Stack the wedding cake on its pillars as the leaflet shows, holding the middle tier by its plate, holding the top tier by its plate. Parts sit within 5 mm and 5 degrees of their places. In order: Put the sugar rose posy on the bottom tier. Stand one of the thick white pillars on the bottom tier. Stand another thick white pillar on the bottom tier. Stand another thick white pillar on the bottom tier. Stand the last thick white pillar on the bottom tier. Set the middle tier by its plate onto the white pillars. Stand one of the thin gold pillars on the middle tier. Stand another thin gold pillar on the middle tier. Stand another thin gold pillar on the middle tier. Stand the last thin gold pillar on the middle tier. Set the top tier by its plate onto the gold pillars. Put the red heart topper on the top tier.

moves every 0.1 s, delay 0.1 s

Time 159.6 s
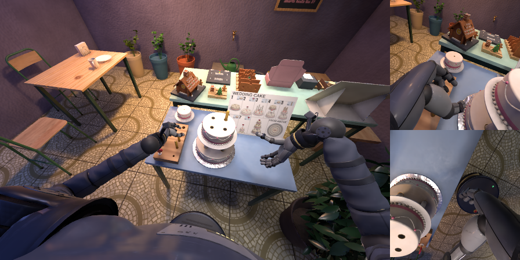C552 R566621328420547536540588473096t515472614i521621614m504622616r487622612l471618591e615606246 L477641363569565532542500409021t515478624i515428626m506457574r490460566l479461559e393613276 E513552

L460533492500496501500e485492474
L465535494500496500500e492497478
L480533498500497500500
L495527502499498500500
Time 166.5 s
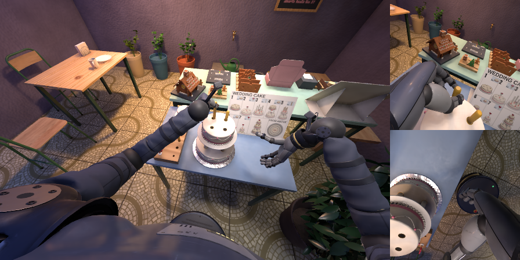C552 R566621328420547536540588473096t515472614i521621614m504622616r487622612l471618591e615606246 L523606379567565537548500412003t517465624i516439625m506456564r490458557l478459552e439614309 E513552

hold
Lt499494498
hold
L500500499
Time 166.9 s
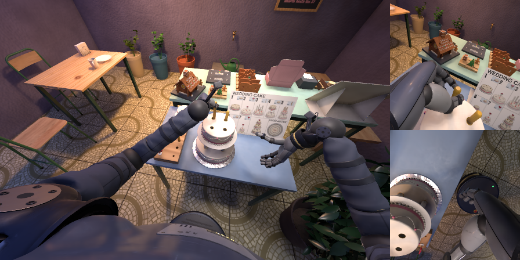C552 R566621328420547536540588473096t515472614i521621614m504622616r487622612l471618591e615606246 L523606379567565537548500412003t517465624i516439625m506456564r490458557l478459552e439614309 E513552

hold
hold
L500494500499500501500
L500488501
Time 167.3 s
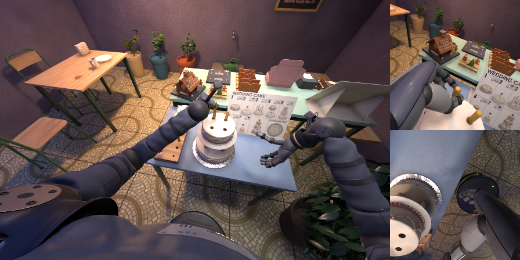C552 R566621328420547536540588473096t515472614i521621614m504622616r487622612l471618591e615606246 L523606379567565537548500412003t516465624i516439625m506456564r490458557l478459552e439614309 E513552

L500488501
hold
hold
hold
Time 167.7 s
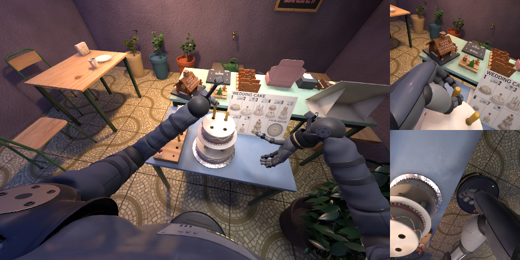C552 R566621328420547536540588473096t515472614i521621614m504622616r487622612l471618591e615606246 L523603379566565536548500412003t516465624i516439625m506456564r490458557l478459552e440613311 E513552

L499500500
L498502501
L498504502
L498506502
L499506501
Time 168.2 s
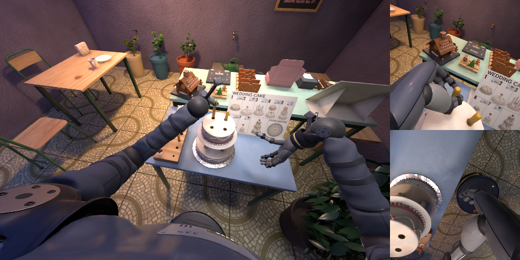C552 R566621328420547536540588473096t515472614i521621614m504622616r487622612l471618591e615606246 L523604380566565536548500412003t516465624i516439625m506456564r490458557l478459552e439613310 E513552

L500506500
L500505500
L500505500
hold
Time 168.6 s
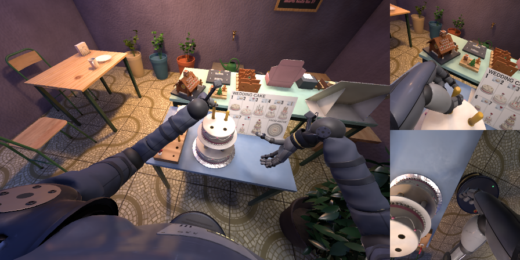C552 R566621328420547536540588473096t515472614i521621614m504622616r487622612l471618591e615606246 L522606380566566536548500412003t516465624i516439625m506456564r490458557l478459552e439614309 E513552

hold
Lt499495499i501507498
hold
L500502499
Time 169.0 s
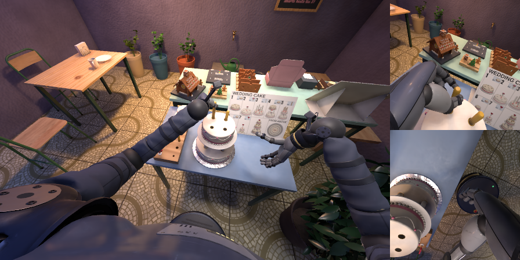C552 R566621328420547536540588473096t515472614i521621614m504622616r487622612l471618591e615606246 L522607380566565536548500412003t515465624i516439625m506456564r490458557l478459552e439614309 E513552

L500511499
L501521498
L501525497e495507491
L502522497t501495499i501505499e495505492
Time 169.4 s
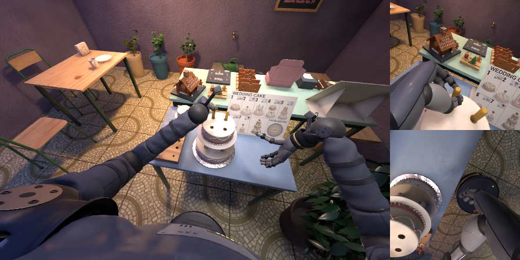C552 R566621328420547536540588473096t515472614i521621614m504622616r487622612l471618591e615606246 L523613380566566536548500412003t515466624i516439625m506456564r490458557l478459552e438616307 E513552

L501513499t500498500i500502500
L500505500t500501500i500499500
Lt500502500i500498500
Lt500503500i500497500
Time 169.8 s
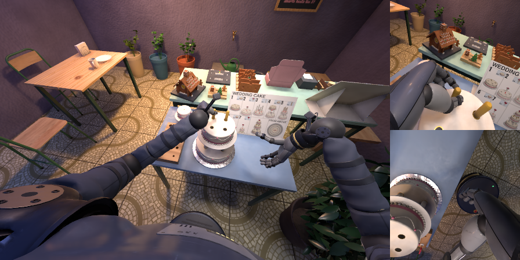C552 R566622328420547536540588473096t515472614i521621614m504622616r487622612l471618591e615606246 L523618379566565536548500412005t515467624i516438625m506456564r490458557l478459552e437618305 E513552

Lt500504500i499496500
Lt500505500m500502503r500502503l500501502
Lt500504500m500501507r500502504l501503503
Lt500503500i500499500r501503504l501503504
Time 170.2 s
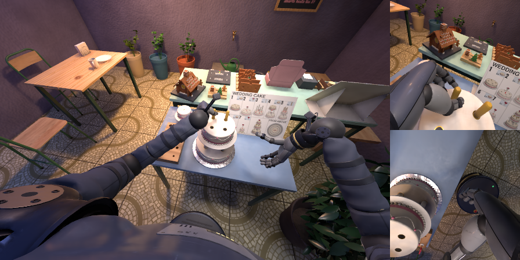C552 R566621328420547536540588473096t515472614i521621614m504622616r487622612l471618591e615606246 L523618379566565536548500412011t515471624i515434625m506457566r490459559l478459553e437618305 E513552

Li500499500m500500504r500500505l501502503
Lm500500502r500500504l500500502
Lm500500502r500499503l500500502
Lm500500502r500500502
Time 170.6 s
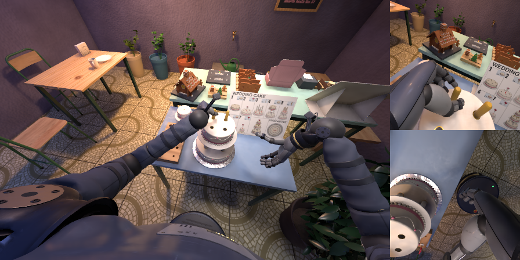C552 R566621328420547536540588473096t515472614i521621614m504622616r487622612l471618591e615606246 L523618379566565536548500412013t515473624i515432626m506458572r490460565l479462557e437618305 E513552

Ll500500501
Lm500499502l500499501
L499498499t500504500i500497500
L492489495t500505500i500496500
L483482491l501500501
L471487491500499499500
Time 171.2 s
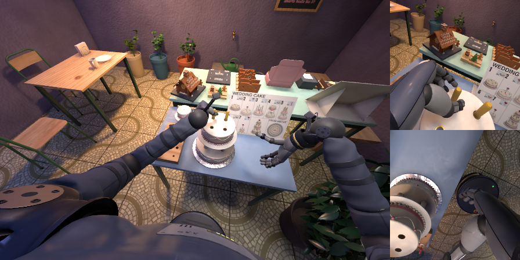C552 R566622328420547536540588473096t515472614i521621614m504622616r487622612l471618591e615606246 L522616378566566536548500412018t515476624i515430626m507457574r490460566l478461559e436617305 E513552

L462499493500497499500e468502489
L456513495500496500500e462502483
L454522498500496500500e460502478
L454526499500496500500e460501474
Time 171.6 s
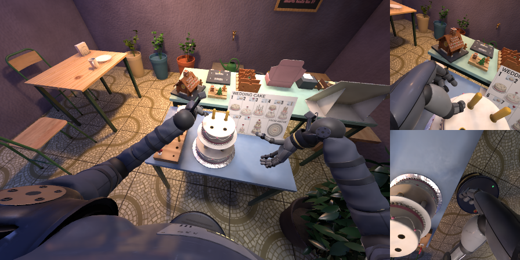C552 R566621328420547536540588473096t515472614i521621614m504622616r487622612l471618591e615606246 L507615375565565539551500414021t514478624i515428626m507457574r490460566l479461560e423618300 E513552

L454527499500495500500e462499473
L453527499501495500500e464496473
L453527499500495500500e465494473
L453528499500495500500e468492474
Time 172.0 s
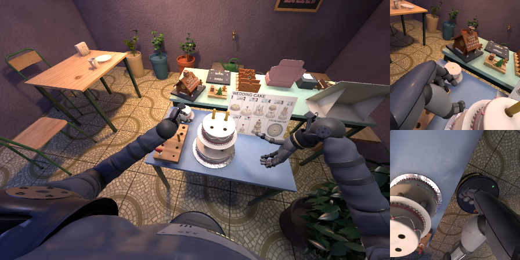C552 R566621328420547536540588473096t515472614i521621614m504622616r487622612l471618591e615606246 L487626375563565544557500418021t514478624i515428626m507457574r490460566l479461560e407617289 E513552

L454528499500495500500e471491475
L453528499500495500500e474490476
L453527499500495500500e477490477
L453527499500495500500e480490478
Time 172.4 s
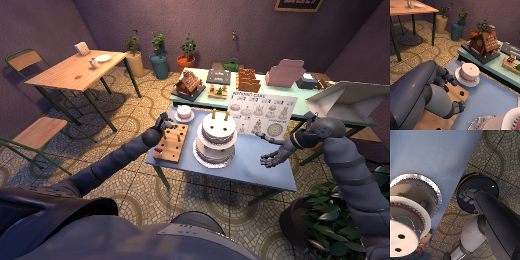C552 R566621328420547536540588473096t515472614i521621614m504622616r487622612l471618591e615606246 L466638375559565548563500422021t514478624i515428626m507457574r490460566l479461560e394613278 E513552

L454527499500495500500e484491480
L456530501500495500500e489494482
L461532502500495500500e496500486
L476531505e505507492
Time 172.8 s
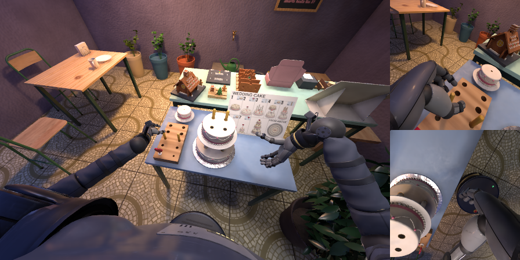C552 R566621328420547536540588473096t515472614i521621614m504622616r487622612l471618591e615606246 L449649375557565551567500426021t514478624i515428626m507457574r490460566l479461560e387609270 E513552

L492526507500498500500e512512498
L500515505e510509501
Le504503501
L500500500
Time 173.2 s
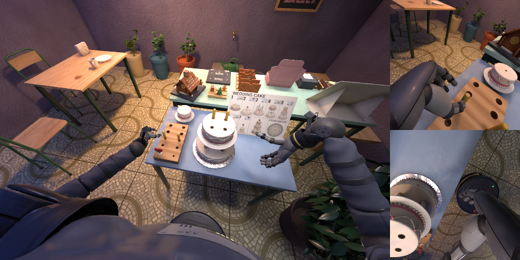C552 R566621328420547536540588473096t515472614i521621614m504622616r487622612l471618591e615606246 L440661377555564554570499429021t514478624i515428626m507457574r490460566l479461560e390613268 E513552

hold
L501501500t501495500i500504500
L505507505t501495499i501505499l500500499
L509513509t500496500i500504500l500499500
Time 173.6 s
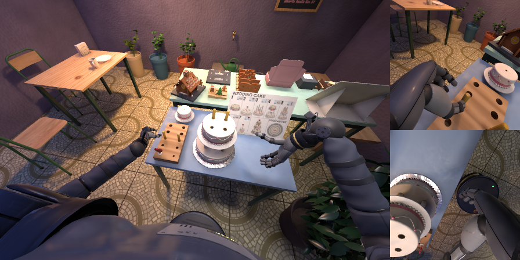C552 R566621328420547536540588473096t515472614i521621614m504622616r487622612l471618591e615606246 L440661377554564554570500429020t515477624i515429626m507457574r490460566l479461560e390613268 E513552

L511515510t500497499i500504499
L510513510t500500501i499500500l500500501
L509512509t500498499i500503499m500500499r500500499l500500499
L508509507t500502500i500498500m499500500r500499500l500501500
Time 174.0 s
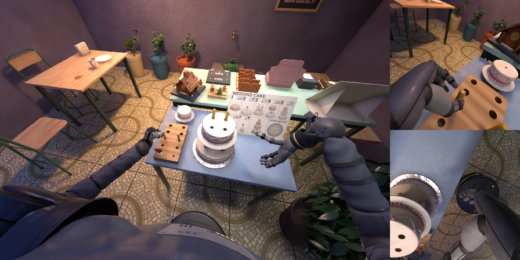C552 R566621328420547536540588473096t515472614i521621614m504622616r487622612l471618591e615606246 L444667381554564554570500429013t515473624i515434625m507457574r490460566l479461560e396618271 E513552

L504505504t500501500i500499500r500500501
Li500498501m500500501r500500501
L500500500
Lt500497500i500502500
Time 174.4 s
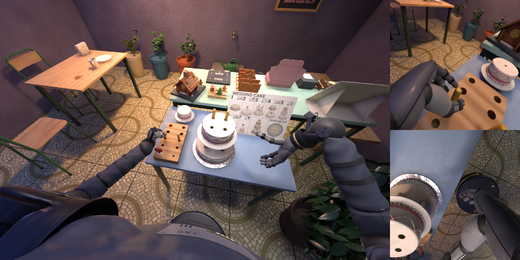C552 R566621328420547536540588473096t515472614i521621614m504622616r487622612l471618591e615606246 L446670384554565554570500429015t515474624i515432625m506457574r490460566l479461560e400619272 E513552

Lt500496500i500505500
Lt500496500i500505500
Lt500496500i500505500
Li500505500
Lt500497500i500505500
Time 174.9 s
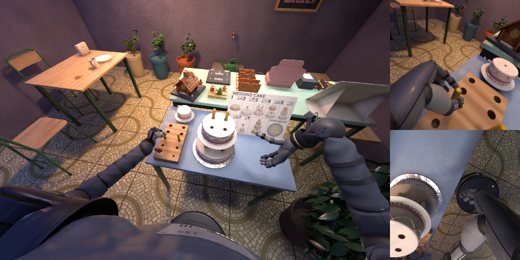C552 R566621328420547536540588473096t515472614i521621614m504622616r487622612l471618591e615606246 L446670384554565554570500429008t515470624i516437626m506457574r490460566l479461560e400620272 E513552

Lt500497500i501505500
Lt500498500i500503499r500500499
Lt500494498i501507497m500500497r500500497l501499498
Lt501493498
